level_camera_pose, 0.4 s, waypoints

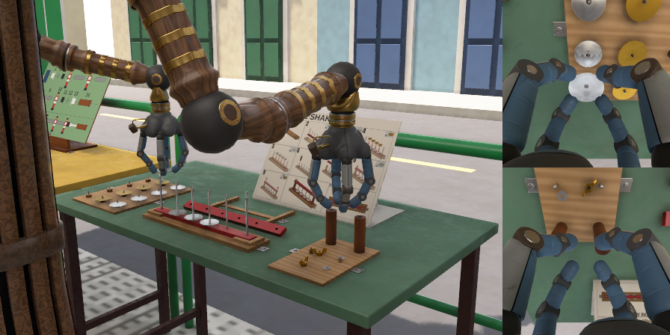R 202 407 1290, 0 100 0, -4 0 100, 39, tips 0 -30 179, 29 0 179, 0 29 179, -29 0 179. L -284 436 1767, 0 100 0, -100 0 -5, 44, tips 0 32 179, 32 0 178, 0 -32 179, -33 0 178. Base. Camera 520, 0 24 97, 100 2 0
R550602573500600500496500600039t500500500i500500500m500500500r500500500 L429609692500600500400500495044t500500500i500500500m500500500r500500500 B500500500

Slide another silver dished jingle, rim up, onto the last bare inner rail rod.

R550602573500600500496500600040 L447604659500600500400500495030t500497498i497500498m500505497r503500498
